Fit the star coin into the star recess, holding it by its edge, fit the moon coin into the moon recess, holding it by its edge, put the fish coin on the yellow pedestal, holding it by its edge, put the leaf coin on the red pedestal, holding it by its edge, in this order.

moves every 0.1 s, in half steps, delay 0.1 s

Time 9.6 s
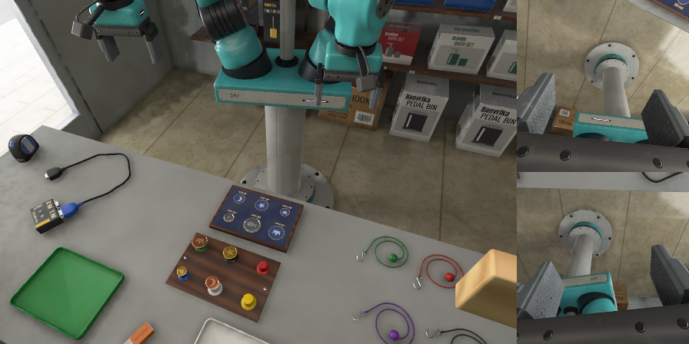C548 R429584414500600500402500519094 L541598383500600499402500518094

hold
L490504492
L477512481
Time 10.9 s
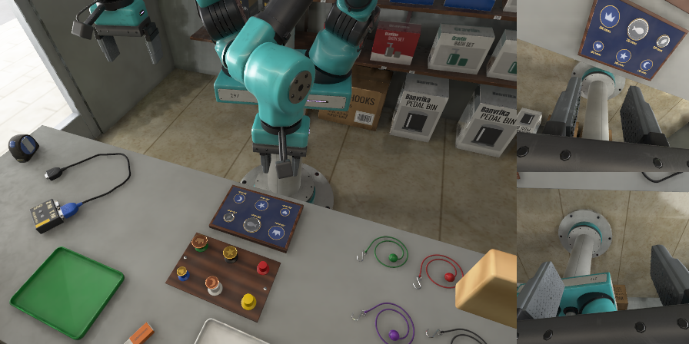C548 R429584414500600500402500519094 L506617354500600500402500518044

L427552443500502500500
L431554444
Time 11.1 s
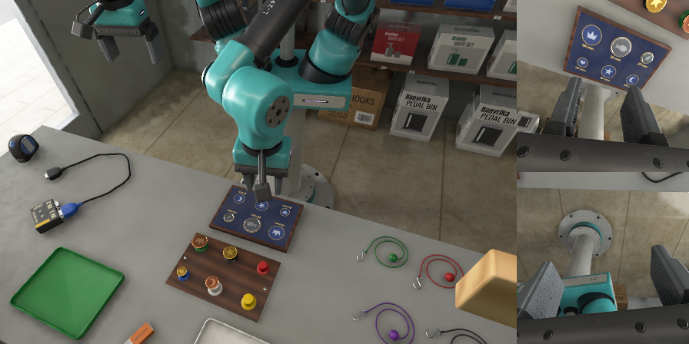C548 R429584414500600500402500519094 L498623347500600500402500518044

L433560445
L436566448
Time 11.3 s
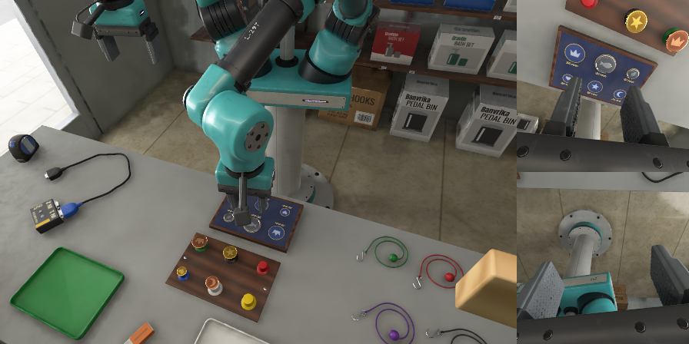C548 R429584414500600500402500519094 L490629341500600501402500519044

L446568456
L459566467
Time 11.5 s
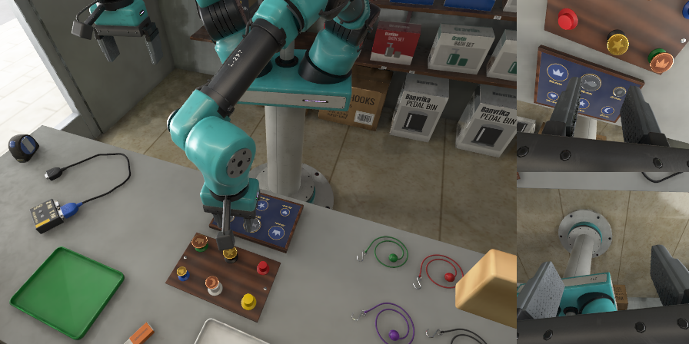C548 R429584414500600500402500519094 L483637336500600501402500519044

L474556478
L489540489
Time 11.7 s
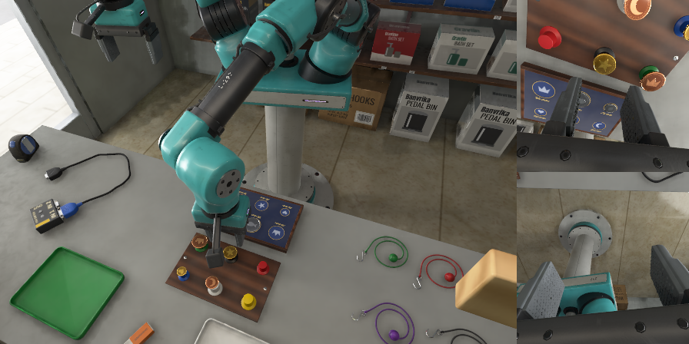C548 R429584414500600500402500519094 L479644333500600501402500519044

L497522497
hold
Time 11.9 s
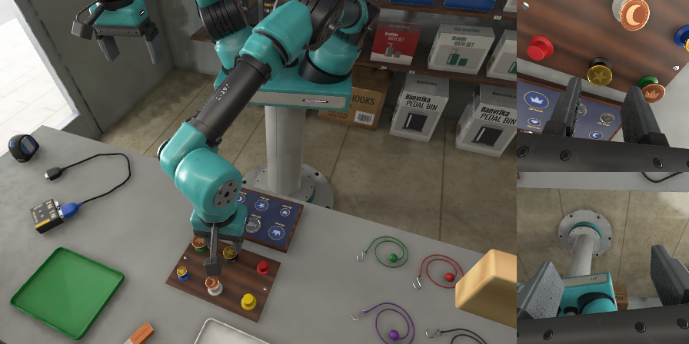C548 R429584414500600500402500519094 L479647332500600501402500519044

L500502500
hold
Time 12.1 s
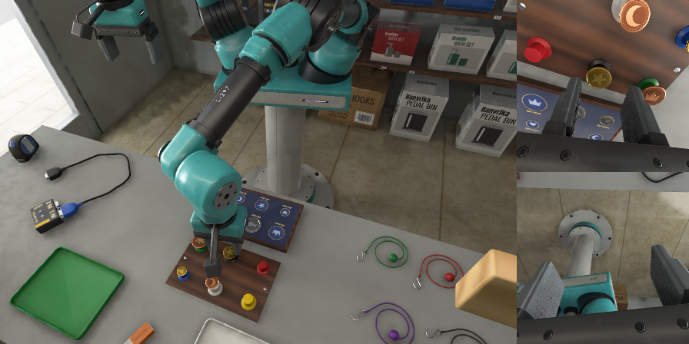C548 R429584414500600500402500519094 L478648332500600500402500519044

hold
L503510497
L506522496
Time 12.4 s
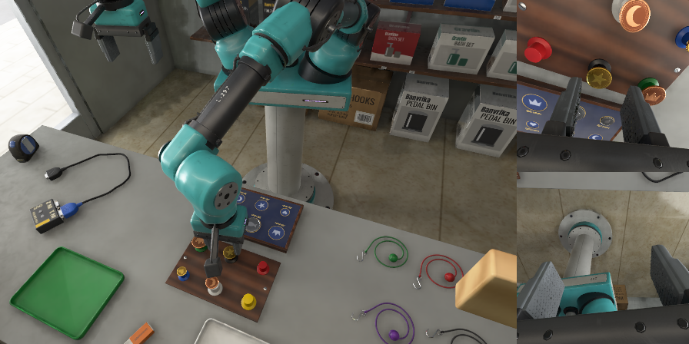C548 R429584414500600500402500519094 L478648332500600500402500519044

L506528496
L503528497
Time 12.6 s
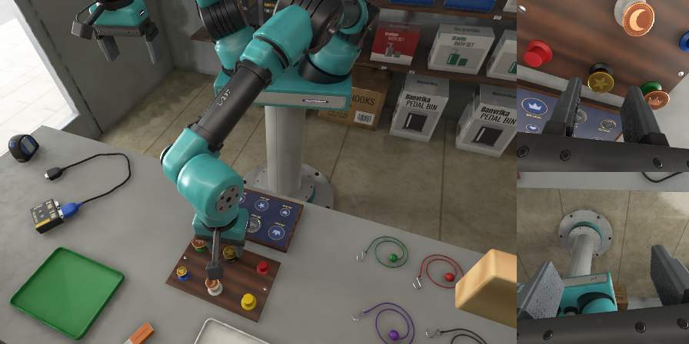C548 R429584414500600500402500519094 L479650331500600500402500519044

L503522499
L500512500
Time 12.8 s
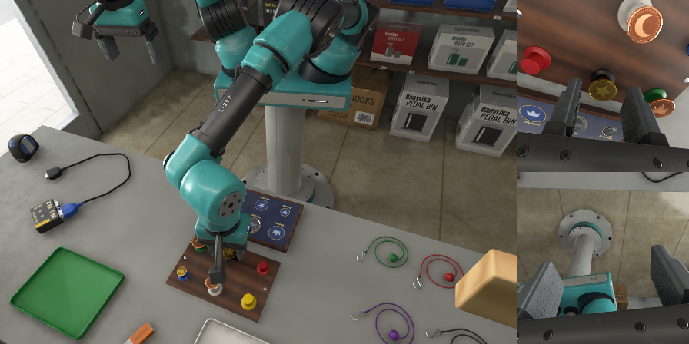C548 R429584414500600500402500519094 L480653331500600500402500519044

hold
L500502500
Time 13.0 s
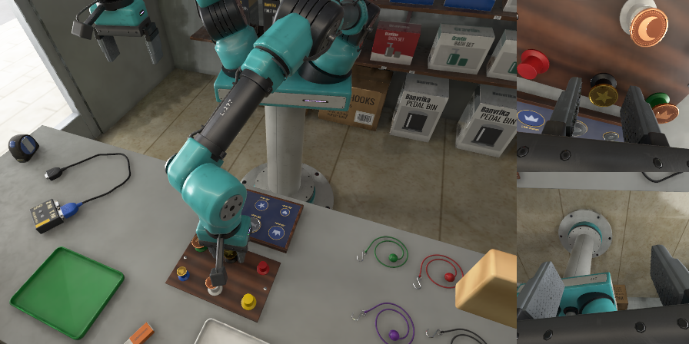C548 R429584414500600500402500519094 L480655331500600500402500519044

L500500500500500500481
hold
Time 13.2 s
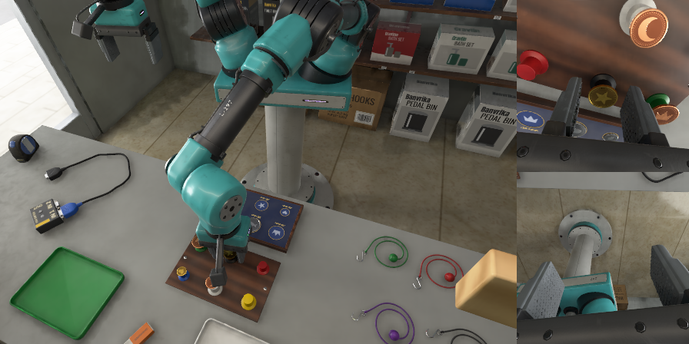C548 R429584414500600500402500519094 L480655331500600500402500519044

hold
hold
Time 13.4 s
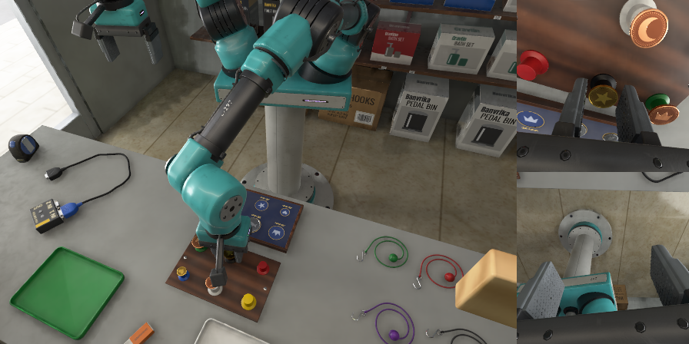C548 R429584414500600500402500519094 L480655331500600500402500519029

hold
hold
L504486508
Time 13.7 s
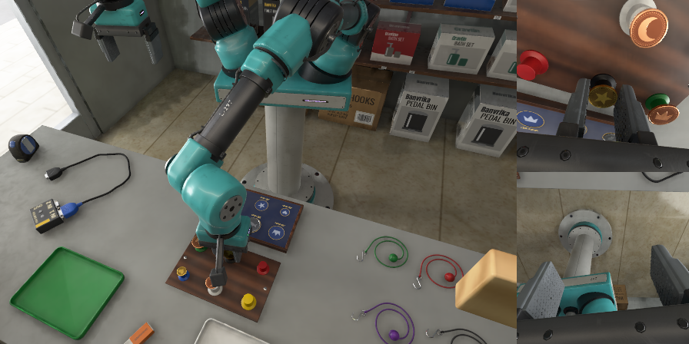C548 R429584414500600500402500519094 L480655331500600500402500519029

L508474518
L519472535
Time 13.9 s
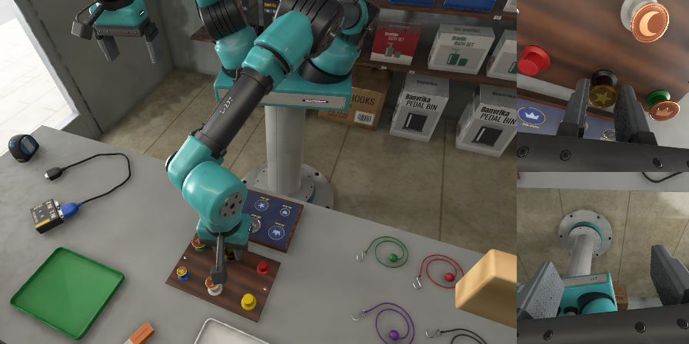C548 R429584414500600500402500519094 L480653332500600500402500519029

L531482554
L537488567
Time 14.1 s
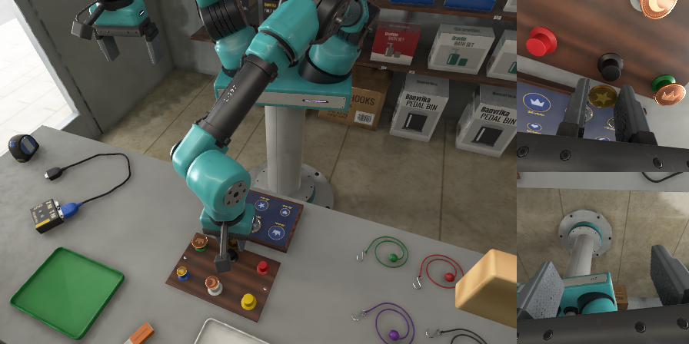C548 R429584414500600500402500519094 L483650337500600500402500519029

L539496572
L540498575
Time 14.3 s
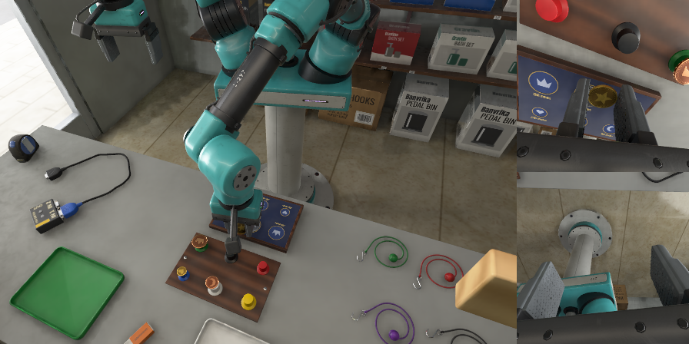C548 R429584414500600500402500519094 L487650345500600500402500519029

L540500575
L534504564
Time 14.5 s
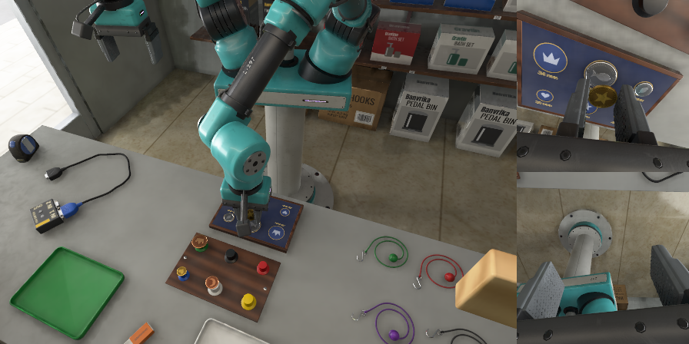C548 R429584414500600500402500519094 L491649353500600500402500519029

L529506554
L520510537
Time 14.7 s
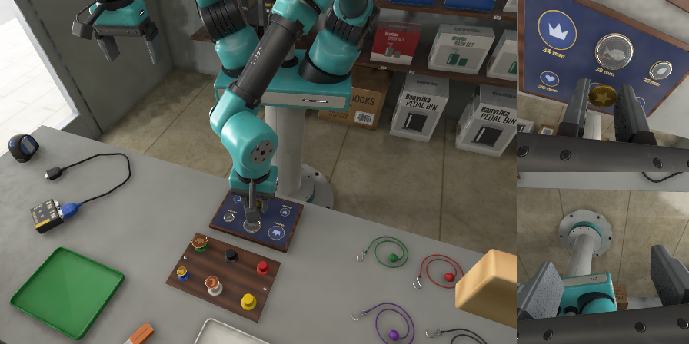C548 R429584414500600500402500519094 L494650360500600500402500519029

L512512519
L505510508
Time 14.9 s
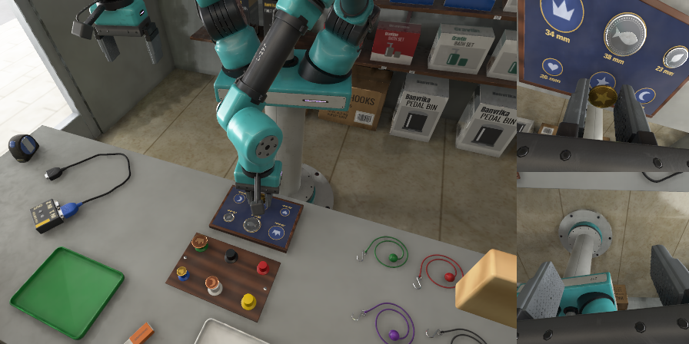C548 R429584414500600500402500519094 L496651364500600500402500519029

hold
hold
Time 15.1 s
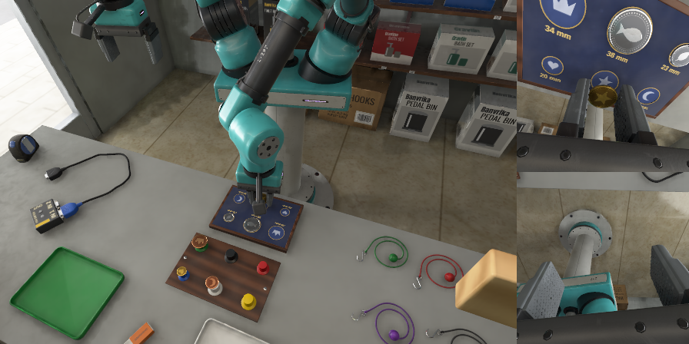C548 R429584414500600500402500519094 L497652364500600501402500519029

hold
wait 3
L498512499
